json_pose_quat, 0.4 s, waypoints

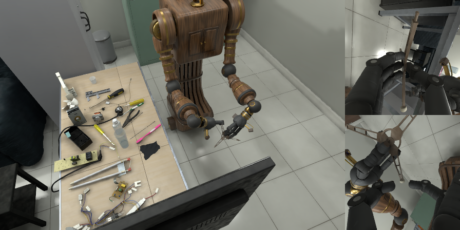R 544 -48 690, -11 76 -64, -50 -60 -62, 24, tips 0 -23 129, 23 103 129, 0 19 130, -23 100 131. L 609 -16 653, 21 -79 -57, 15 -55 82, 2, tips 0 12 143, 23 -4 145, 0 -7 146, -23 -4 145. Camera 1172 -513 1731, -60 17 -78, 33 94 -4
{"right": {"position": [0.544, -0.048, 0.690], "rotation": [0.393, -0.880, 0.213, 0.158], "gripper": 0.024, "thumb": [0.000, -0.023, 0.129], "index": [0.023, 0.103, 0.129], "middle": [0.000, 0.019, 0.130], "ring": [-0.023, 0.100, 0.131]}, "left": {"position": [0.609, -0.016, 0.653], "rotation": [0.459, 0.879, 0.113, 0.058], "gripper": 0.002, "thumb": [0.000, 0.012, 0.143], "index": [0.023, -0.004, 0.145], "middle": [0.000, -0.007, 0.146], "ring": [-0.023, -0.004, 0.145]}}

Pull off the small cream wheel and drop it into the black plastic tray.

{"right": {"position": [0.530, -0.039, 0.692], "rotation": [0.422, -0.886, 0.147, 0.124], "gripper": 0.025, "thumb": [0.000, -0.023, 0.128], "middle": [0.000, 0.021, 0.130], "ring": [-0.023, 0.104, 0.128]}, "left": {"gripper": 0.000, "thumb": [0.000, -0.005, 0.135], "index": [0.023, 0.005, 0.141], "middle": [0.000, 0.007, 0.140], "ring": [-0.023, 0.005, 0.141]}}
